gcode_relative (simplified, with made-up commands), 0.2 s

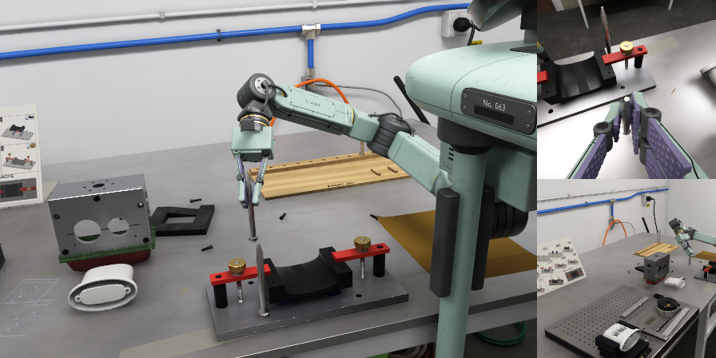R 419 393 148, -65 26 -71, 37 93 0, 11. Base. Camera -461 563 516, 91 -22 -35, -25 -97 -6

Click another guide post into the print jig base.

G91 G1 X-52.3 Y17.1 Z-2.0 A-0.1 B0.0 C11.6 S0.0
